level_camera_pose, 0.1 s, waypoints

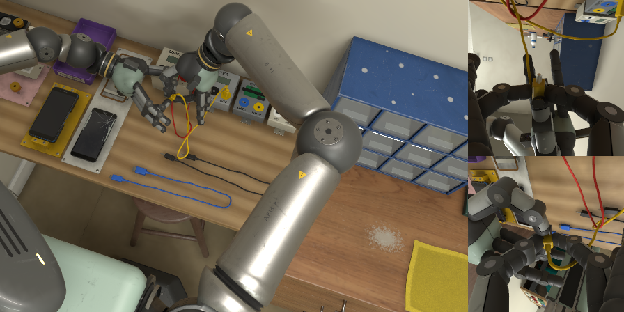R -60 939 527, -50 86 -10, 83 45 -33, 5, tips 0 -10 143, 23 89 140, 0 12 146, -23 87 141. L -58 953 531, 92 26 -30, 31 1 95, 11, tips 0 7 128, 23 -79 145, 0 -21 129, -23 -78 145. Base. Camera 1126, 8 92 37, 100 -9 0
R485735382450586490583545467005t500500500i500500500m500500500r500500500 L486738383592526470531501595011t500500500i500500500m500500500r500500500 B500500500

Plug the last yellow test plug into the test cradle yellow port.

R485735382450586490583545467000t500526484i500498502m500457470r500501499 L486738383591527469532501595023t500509500i500492496m500493501r500492496
